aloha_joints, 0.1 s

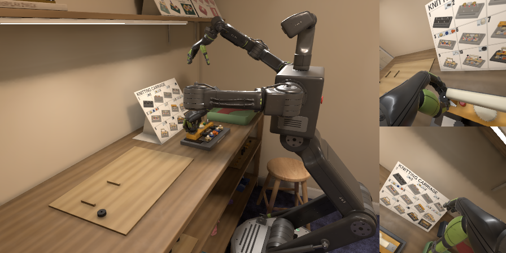R joints 114 35 -77 81 -101 93 -135, 563 -180 384, 0 0 -100, 100 0 0, 96, tips 15 -12 123, 21 106 124, 4 106 125, -13 107 122, -28 104 102. L joints 92 23 -103 110 51 -91 130, 491 51 80, 11 -17 -98, -82 -57 1, 19, tips 15 -29 124, 24 -63 125, 6 -64 125, -10 -43 56, -22 -42 51. Torso joints 367. Base. Camera -41 1133 574, 42 -83 -37, -89 -45 -1
[1.606, 0.394, -1.790, 1.918, 0.897, -1.587, 2.264, 0.20, 0.015, -0.029, 0.124, 0.024, -0.063, 0.125, 0.006, -0.064, 0.125, -0.010, -0.043, 0.056, -0.022, -0.042, 0.051, 1.987, 0.612, -1.351, 1.420, -1.770, 1.627, -2.360, 1.00, 0.015, -0.012, 0.123, 0.021, 0.106, 0.124, 0.004, 0.106, 0.125, -0.013, 0.107, 0.122, -0.028, 0.104, 0.102, 0.367, 0.000, 0.000, 0.000]

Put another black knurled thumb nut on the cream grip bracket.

[1.618, 0.554, -1.817, 1.987, 0.834, -1.252, 1.866, 0.05, 0.016, -0.044, 0.120, 0.023, -0.055, 0.122, 0.006, -0.057, 0.124, -0.010, -0.044, 0.055, -0.022, -0.042, 0.051, 1.983, 0.616, -1.352, 1.427, -1.772, 1.623, -2.356, 1.00, 0.015, -0.012, 0.123, 0.021, 0.106, 0.124, 0.004, 0.106, 0.125, -0.013, 0.107, 0.122, -0.028, 0.104, 0.102, 0.369, 0.000, 0.000, 0.000]
